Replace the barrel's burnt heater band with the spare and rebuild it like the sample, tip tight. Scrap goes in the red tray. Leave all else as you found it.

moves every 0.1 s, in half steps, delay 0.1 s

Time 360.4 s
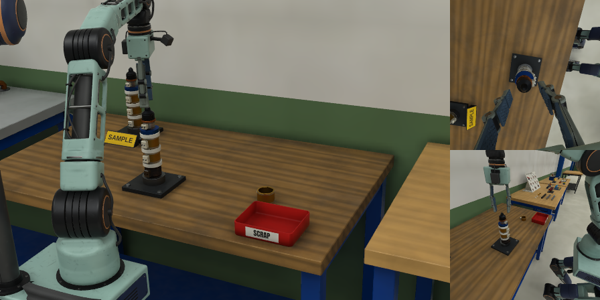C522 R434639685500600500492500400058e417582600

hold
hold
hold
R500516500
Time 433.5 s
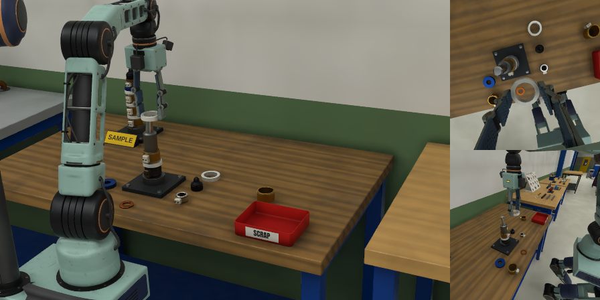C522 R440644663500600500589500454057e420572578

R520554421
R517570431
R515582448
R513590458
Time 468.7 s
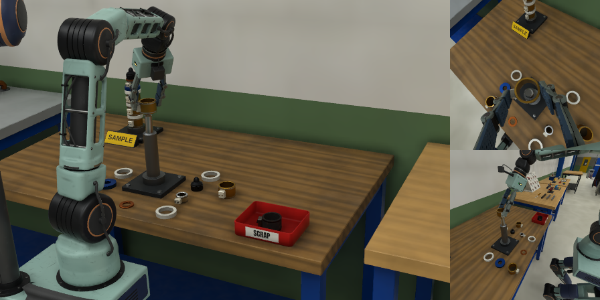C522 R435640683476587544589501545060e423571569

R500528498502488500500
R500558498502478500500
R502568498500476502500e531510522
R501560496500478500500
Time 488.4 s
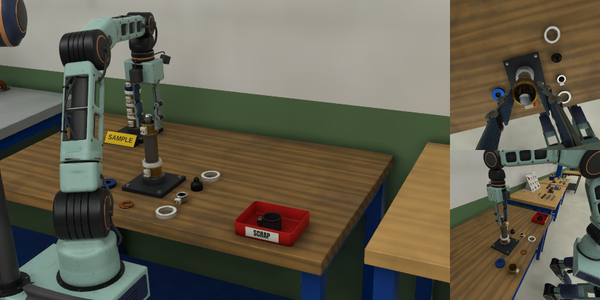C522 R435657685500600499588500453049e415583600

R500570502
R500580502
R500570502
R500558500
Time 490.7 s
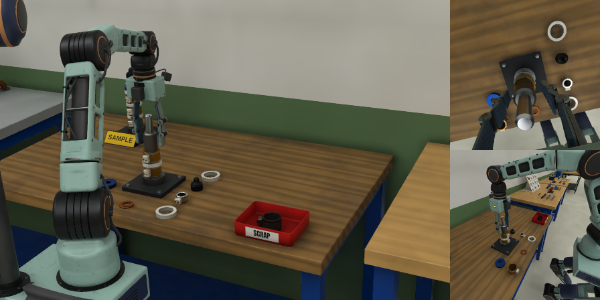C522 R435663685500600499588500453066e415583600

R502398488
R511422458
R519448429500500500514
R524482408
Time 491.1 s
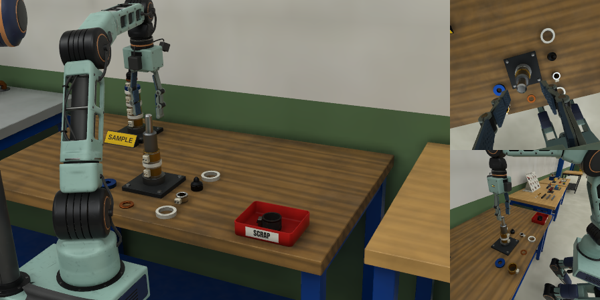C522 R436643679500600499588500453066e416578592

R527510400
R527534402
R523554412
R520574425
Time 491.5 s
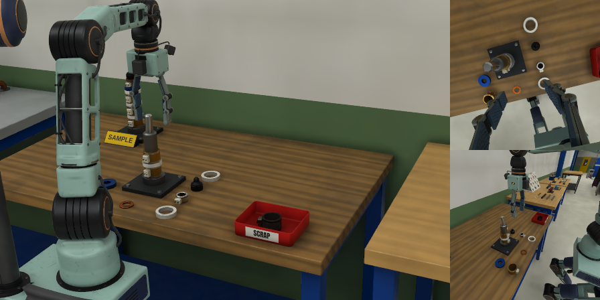C522 R442647658499600500588500453080e416571572

R516586441
R512596454
R509600460
R509604462
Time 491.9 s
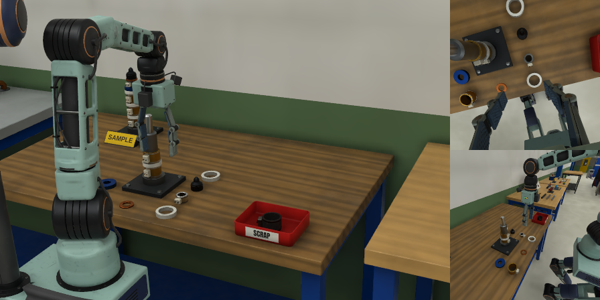C522 R445666646499600500588500453080e417570567

R510602466
R508596471
R505580479
R503560490
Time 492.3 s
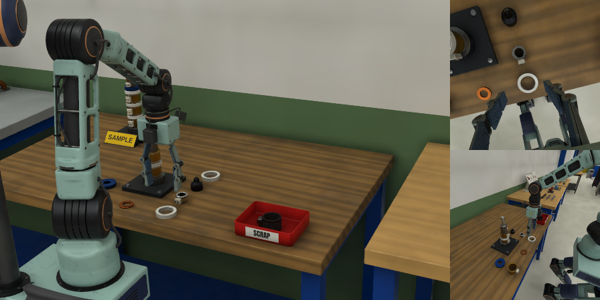C522 R447688639499600499588500453080e418571572

R501538496
hold
R500502500
hold
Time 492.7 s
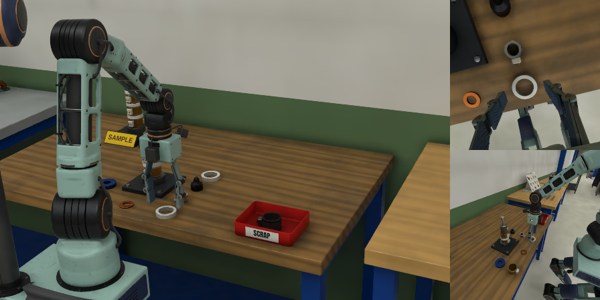C522 R447695638499600499588500453080e418572575

hold
R500514500500498500495
R500528500
R500532500498500500500
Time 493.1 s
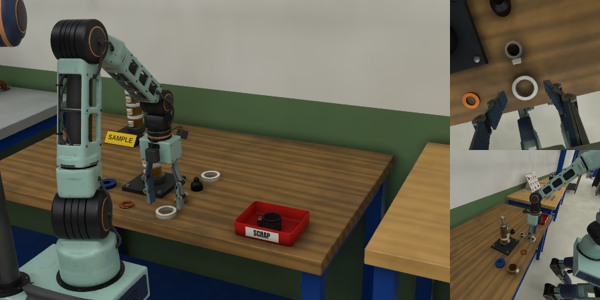C522 R447698638499600499589500454075e418572577

R500524500
R500514500
R500506500
hold
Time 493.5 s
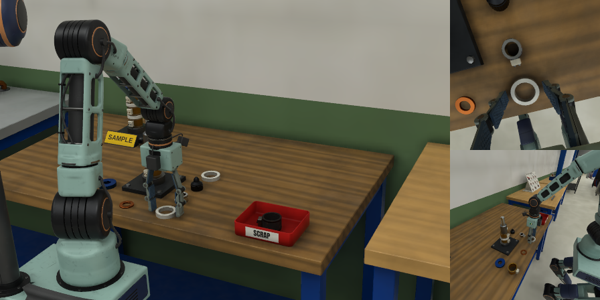C522 R447701638499600499589500454075e419573579

hold
R500498500500500500477
hold
R500500500
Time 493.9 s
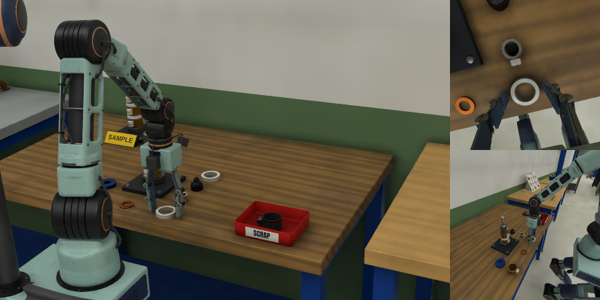C522 R447701638499600499589500454065e419573579

hold
hold
hold
R500496500500500500493
R500478500500500500504
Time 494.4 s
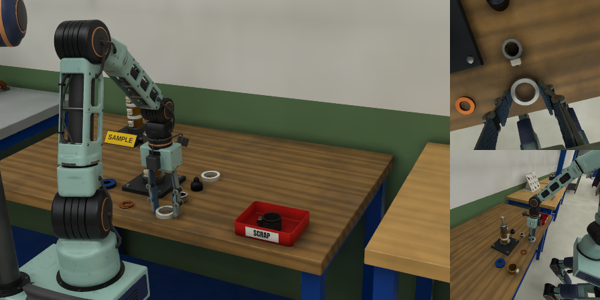C522 R447701638499600499589500454057e419573579

R500452500
R499424504
R498406512
R494400519
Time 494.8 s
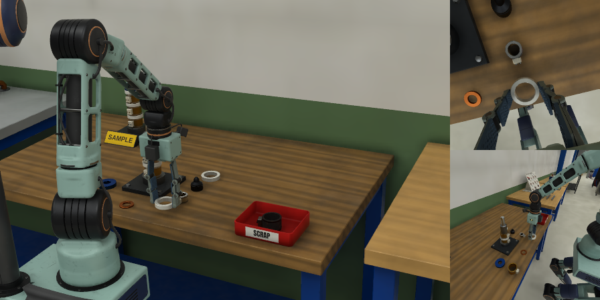C522 R447689639500600499589500454057e418571570

R493400525
R492402529
R492402531
R490404534
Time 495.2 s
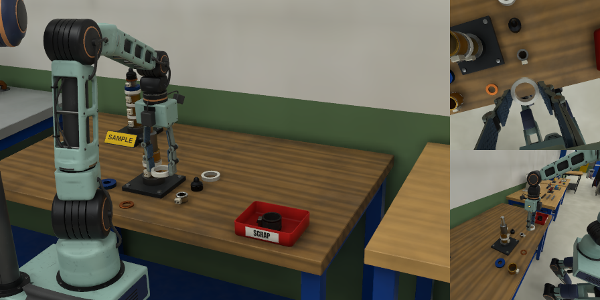C522 R446667644500600499589500454057e417570566

R489406540
R485416552
R481428569
R477452584
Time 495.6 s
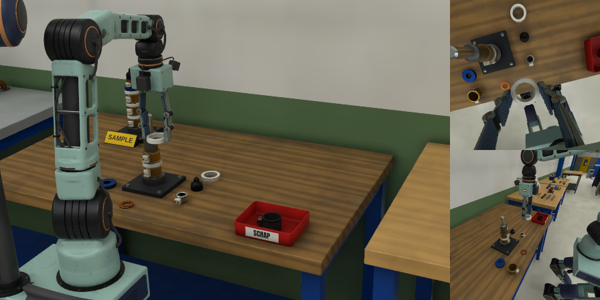C522 R443647654500600499589500454057e417571573

R474474594e491526586
R475492596
R474500592502500500500
R481506571
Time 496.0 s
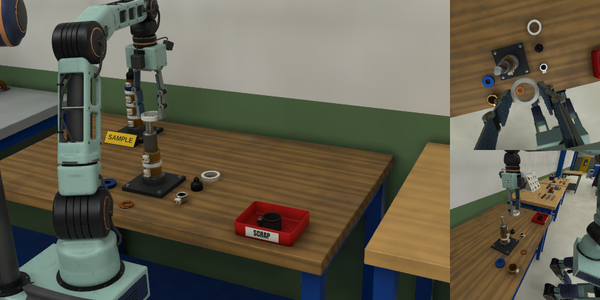C522 R438642674500600498589499454057e415578592

R487504552
R491502536
R493502525
R496502513
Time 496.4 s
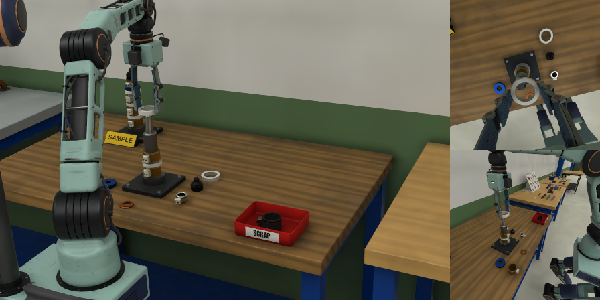C522 R435643684500600499589500454057e416583600

hold
hold
hold
R500530500
R500560500
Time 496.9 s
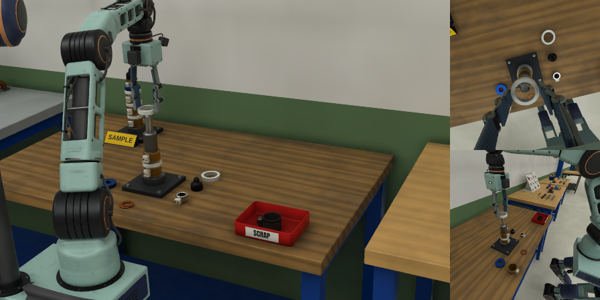C522 R435643685500600499589500454057e415583600

R500570502
R500560500
R500544500
R500532500
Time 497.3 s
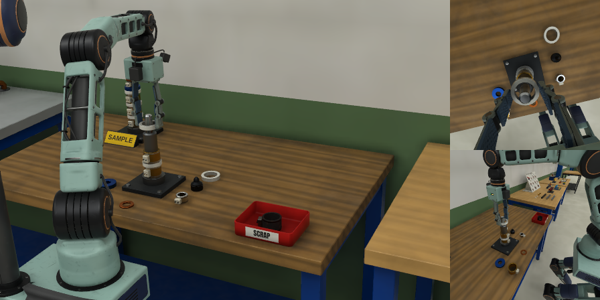C522 R435657685500600499589500454057e415583600

R500536500
R500550500
R500554500
R502546500
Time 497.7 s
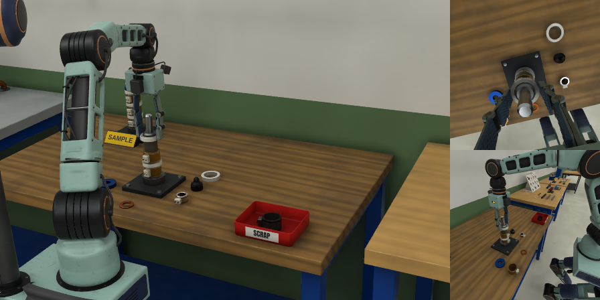C522 R434667685500600499589500454057e415583601

R502532500
R500520500
hold
hold
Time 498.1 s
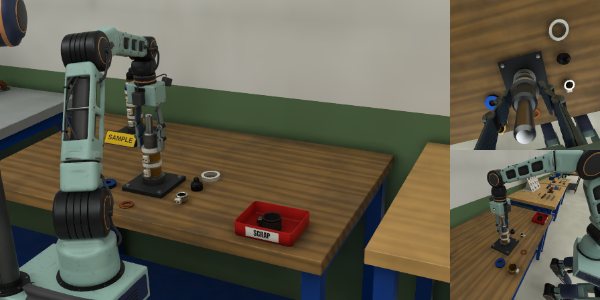C522 R435672685500600499589500454057e415584602

R500500500
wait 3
R500500500500500500517
hold
hold
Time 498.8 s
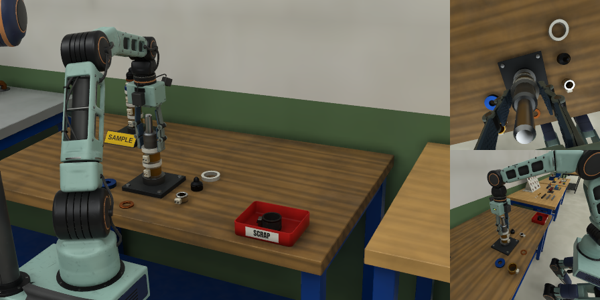C522 R435673685500600499589500454062e415584602

hold
hold
R500480500
R500454500
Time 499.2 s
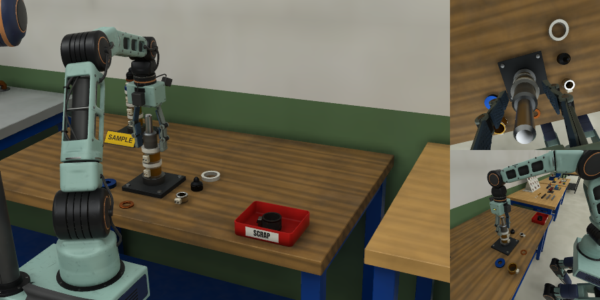C522 R435672685500600499589500454074e415584602

R500422500
R500402500
R492392497
R481396492500500500497
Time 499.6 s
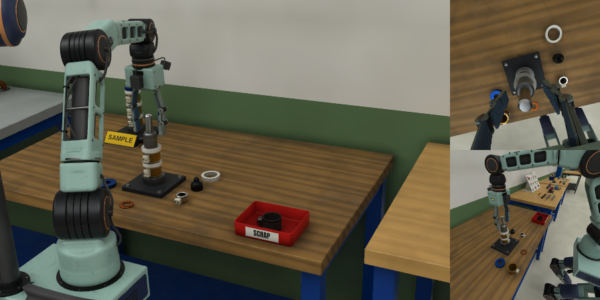C522 R435654685500600499589500454074e415582599

R451430482
R417470471
R398504463
R396522463
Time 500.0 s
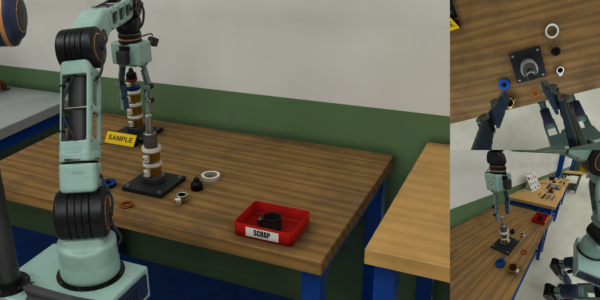C522 R422642681500600500589500454071e411578592

R407544466
R413566471
R430582477498500502500
R447592481
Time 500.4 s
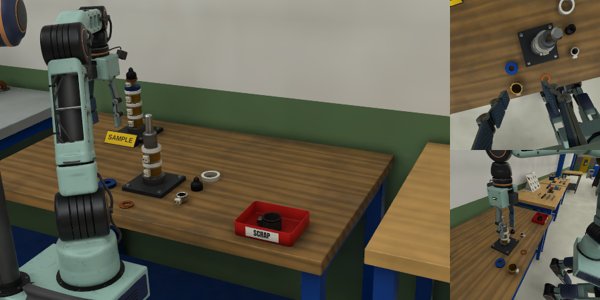C522 R402653674500600499589499454071e406576586

R455598484
R458602486
R464598489
R470594490
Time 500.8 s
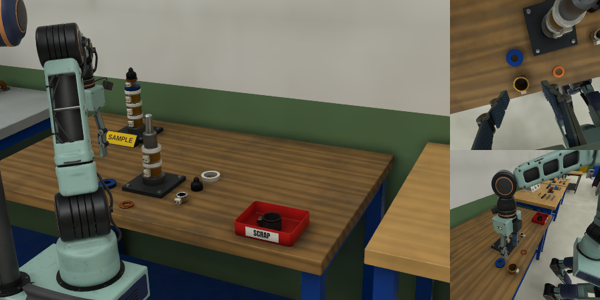C522 R392675670500600499588499453071e403577589

R481572492
R492550497
R498524500
hold
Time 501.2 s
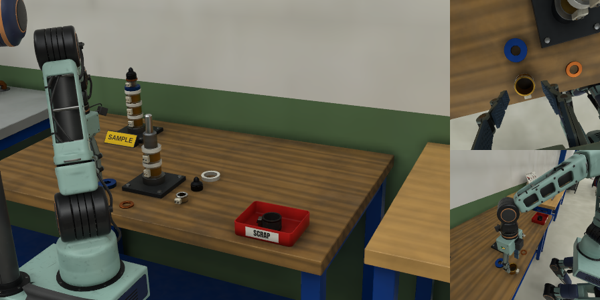C522 R389689669500600498589499453071e402579592

hold
hold
hold
R500520500500500500496
R500540500
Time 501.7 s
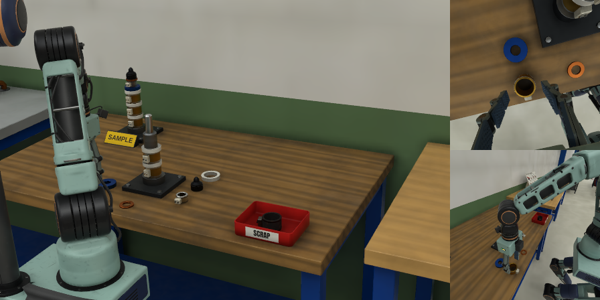C522 R389690669500600499588500453071e402579593

R500542500
R500532500
R500518500
R500506500
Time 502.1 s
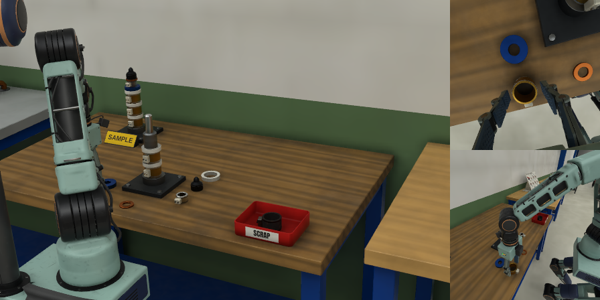C522 R389698669500600498588500453067e401581596

R500500500
R500500500500500500477
hold
hold
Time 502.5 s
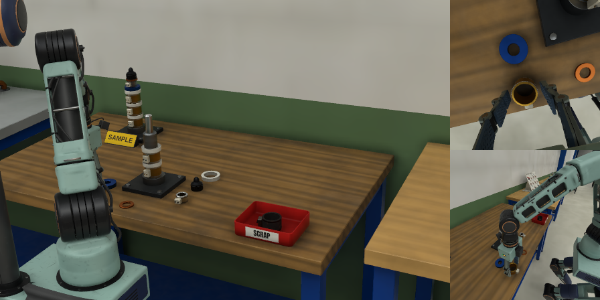C522 R389698669500600499588500453056e401581596

hold
hold
hold
R500496500500500500493
R500476500
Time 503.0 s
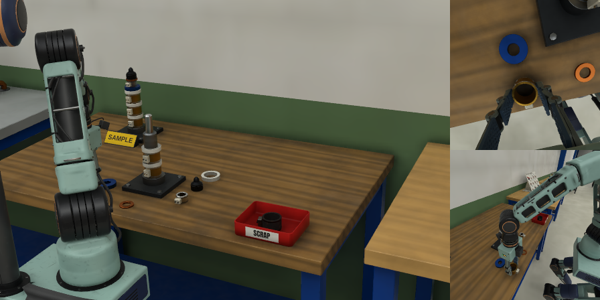C522 R389698669500600499588500453049e401581596

R500450500
R504424501
R511406505500500500500
R521398507
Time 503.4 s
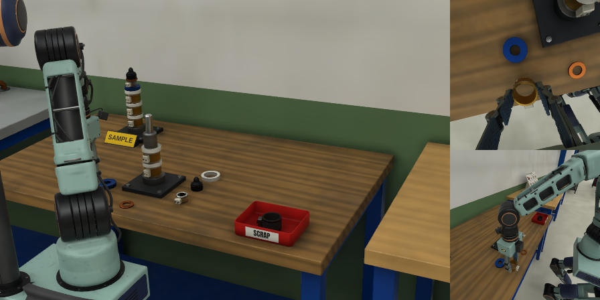C522 R389686669500600499589500453049e403578590

R527400508
R530400510
R530402510
R532402512
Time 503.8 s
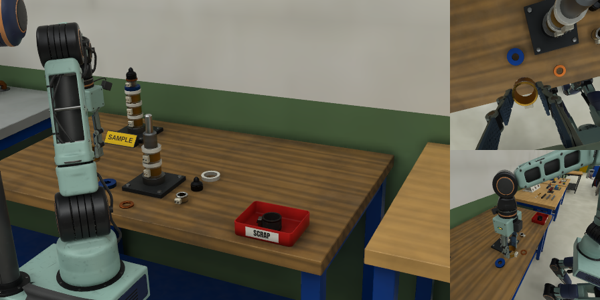C522 R395664671499600499589500453049e406575586

R536408513e502500500
R551418517
R563428522
R583450529
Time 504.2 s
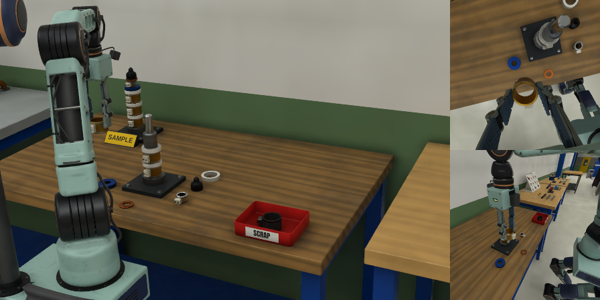C522 R404644674499600499589500454049e408576588

R589472532
R591492532
R587500531
R570502525
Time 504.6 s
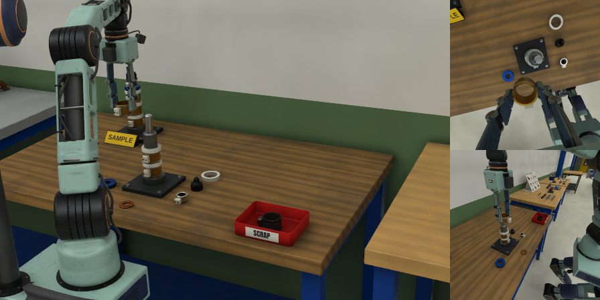C522 R424639681499600498589500454049e413580597

R549502520
R532502512
R523502509
R513500504
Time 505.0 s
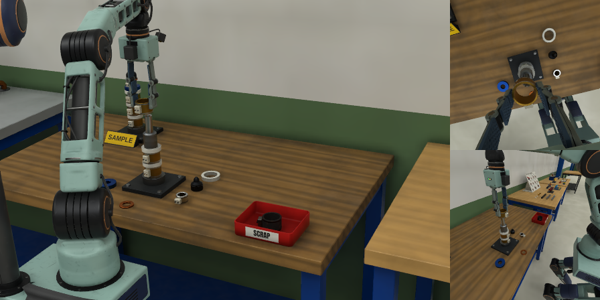C522 R434639685499600499589500454049e416583601

hold
hold
R500528500
R500558500
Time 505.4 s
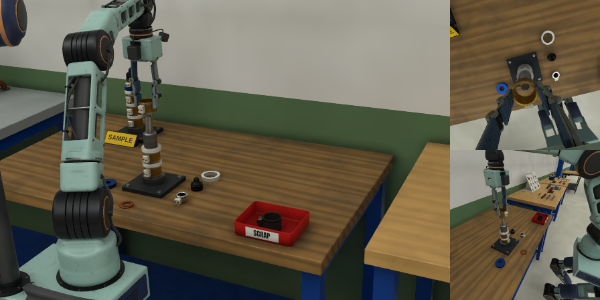C522 R435640685499600499589500454049e416583601

R500570500
R500560500
R500544500
R498528500
